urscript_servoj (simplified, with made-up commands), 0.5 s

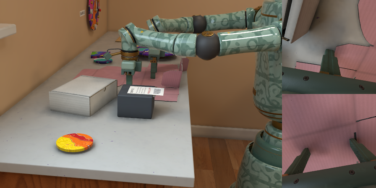R joints 93 10 -79 66 115 -115 94, 595 -45 865, 0 0 -100, 0 -100 0, 96. L joints 93 17 -74 45 111 -114 63, 673 209 862, 0 0 -100, 0 -100 0, 0. Torso joints 230. Base. Camera 508 1488 1285, 9 -94 -32, -99 -10 3
right: servoj([1.6183, 0.1676, -1.3806, 1.1551, 2.0143, -2.0150, 1.6367])
right: rq_move(33)
left: servoj([1.6264, 0.3007, -1.2844, 0.7799, 1.9438, -1.9895, 1.1078])
left: rq_move(255)
set_torso([0.230])
set_base([0.000, 0.000, 0.0000])

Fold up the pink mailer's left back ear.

right: servoj([1.6007, 0.1661, -1.3809, 1.1452, 1.9974, -2.0018, 1.6151])
right: rq_move(32)
left: servoj([1.6765, 0.2746, -1.2794, 0.7706, 1.9964, -2.0592, 1.1631])
set_base([0.000, 0.000, 0.0003])
